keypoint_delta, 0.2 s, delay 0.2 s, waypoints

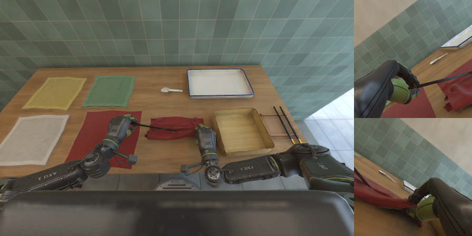R 95 552 283, -10 70 71, -1 -71 70, 0, tips 15 35 125, 24 50 125, 6 51 125, -10 41 61, -21 40 55. L -191 499 290, 14 80 58, -10 60 -79, 1, tips 15 -37 124, 23 -54 125, 7 -53 125, -10 -43 56, -22 -42 51. Base. Head 0 57. Camera 585, 0 84 54, 100 0 0

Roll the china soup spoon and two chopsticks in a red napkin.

R501497499499527473499478523t500487500i500522500m500521500r500500503l500500502 L493497502509495503508500496t501486495i498508497m499507496r500500501l501501501 B500500500 E498499
